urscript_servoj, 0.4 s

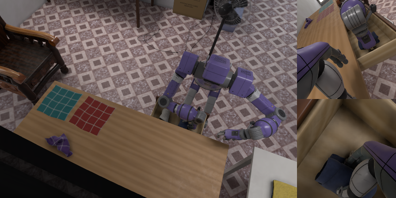R joints 77 15 -79 112 -135 115 173, 326 -46 706, 5 -77 -64, -4 64 -77, 36, tips 15 21 124, 24 72 125, 6 72 125, -10 40 66. L joints 59 70 -14 120 106 -82 -41, 400 242 902, 0 0 -100, -18 98 0, 85, tips 15 3 124, 24 -97 125, 7 -97 125, -10 -40 66. Torso joints 327. Base. Camera 1062 -48 2184, -47 -21 -86, -43 90 1
servoj([1.3406, 0.2661, -1.3817, 1.9510, -2.3574, 2.0052, 3.0203]) # right
rq_move(160) # right
set_thumb([0.015, 0.021, 0.124]) # right
set_index([0.024, 0.072, 0.125]) # right
set_middle([0.006, 0.072, 0.125]) # right
set_ring([-0.010, 0.040, 0.066]) # right
servoj([1.0377, 1.2211, -0.2507, 2.0998, 1.8436, -1.4384, -0.7182]) # left
rq_move(29) # left
set_thumb([0.015, 0.003, 0.124]) # left
set_index([0.024, -0.097, 0.125]) # left
set_middle([0.007, -0.097, 0.125]) # left
set_ring([-0.010, -0.040, 0.066]) # left
set_torso([0.327])
set_base([0.000, 0.000, 0.0000])

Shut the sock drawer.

servoj([1.3400, 0.2854, -1.2949, 2.0331, -2.2971, 1.9736, 3.0111]) # right
set_thumb([0.015, 0.021, 0.125]) # right
set_middle([0.006, 0.072, 0.126]) # right
set_index([0.024, -0.097, 0.126]) # left
set_ring([-0.010, -0.040, 0.065]) # left
